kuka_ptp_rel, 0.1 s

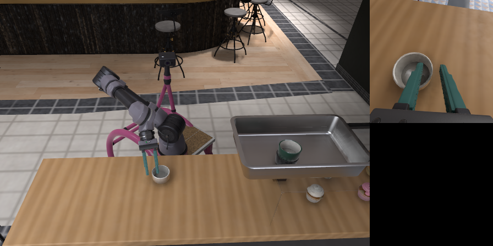R joints -23 -57 -51 141 -83 53 -150, 435 -433 47, 60 -41 -68, -60 -80 -5, 32. Camera 1077 -945 973, -52 58 -63, 74 67 1

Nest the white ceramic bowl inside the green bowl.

PTP_REL {A1 -0.16, A2 0.10, A3 -0.72, A4 0.31, A5 -0.64, A6 -0.62, A7 0.64}
